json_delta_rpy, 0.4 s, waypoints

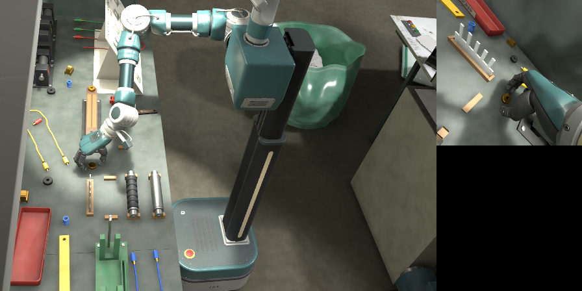R 545 91 18, 0 -1 -100, 97 24 0, 40, tips 15 19 125, 23 74 126, 7 74 125, -10 40 66, -22 40 59. Base. Camera 574 1259 1389, -25 -65 -72, -97 18 18

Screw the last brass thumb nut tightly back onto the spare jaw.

{"arm": {"position": {"x": -0.9, "y": -0.1, "z": -0.4}, "grip": 0.27, "thumb": {"thumb_x": 0.0, "thumb_y": 7.6, "thumb_z": 0.0}, "index": {"index_x": 0.0, "index_y": -8.9, "index_z": 0.0}, "middle": {"middle_x": 0.0, "middle_y": -7.9, "middle_z": 0.0}, "ring": {"ring_x": 0.0, "ring_y": 0.0, "ring_z": 0.1}, "little": {"little_x": 0.3, "little_y": -0.1, "little_z": -0.6}}}
